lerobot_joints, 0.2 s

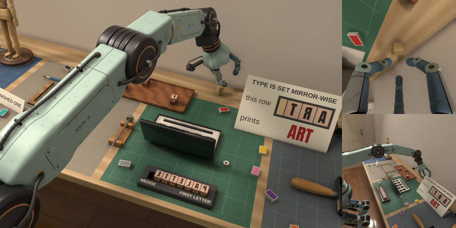R joints 3 56 36 -20 52 -8, 767 -113 72, 40 -30 -87, 90 29 31, 44, tips 0 -27 146, 23 14 147, -31 18 147. Torso joints 146. Base. Camera -178 -365 694, 69 32 -64, 48 -88 7
{"j1.pos": 3.1, "j2.pos": 56.3, "j3.pos": 36.4, "j4.pos": -20.2, "j5.pos": 52.2, "j6.pos": -7.9, "grip.pos": 31, "thumb_x.pos": 0.0, "thumb_y.pos": -26.8, "thumb_z.pos": 146.3, "index_x.pos": 23.0, "index_y.pos": 13.9, "index_z.pos": 146.9, "middle_x.pos": -30.9, "middle_y.pos": 18.1, "middle_z.pos": 147.0, "t1.pos": 145.5, "forward.pos": 0.0, "left.pos": 0.0, "turn_left.pos": 0.0}

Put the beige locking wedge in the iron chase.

{"j1.pos": 3.1, "j2.pos": 56.2, "j3.pos": 37.1, "j4.pos": -20.6, "j5.pos": 51.6, "j6.pos": -7.1, "grip.pos": 31, "thumb_x.pos": 0.0, "thumb_y.pos": -27.2, "thumb_z.pos": 146.9, "index_x.pos": 23.1, "index_y.pos": 13.8, "index_z.pos": 147.0, "middle_x.pos": -30.7, "middle_y.pos": 18.1, "middle_z.pos": 146.9, "t1.pos": 145.5, "forward.pos": 0.0, "left.pos": 0.0, "turn_left.pos": 0.0}
